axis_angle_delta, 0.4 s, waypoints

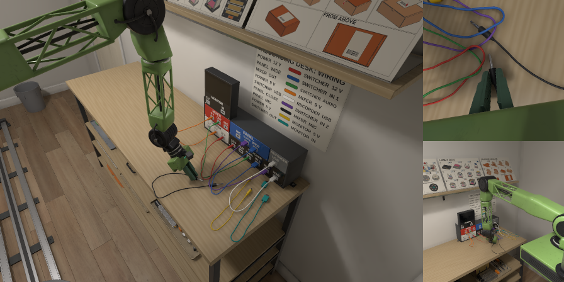R 832 -29 824, 30 -49 -82, -86 -51 0, 12. Base. Camera 472 -699 1676, 42 64 -65, 84 -54 1

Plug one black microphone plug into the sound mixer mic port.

position: -0.5 1.2 3.4; rotation: -0.05 0.02 1.00 3.8; gripper: 0.0
base: 0.0 0.0 0.0
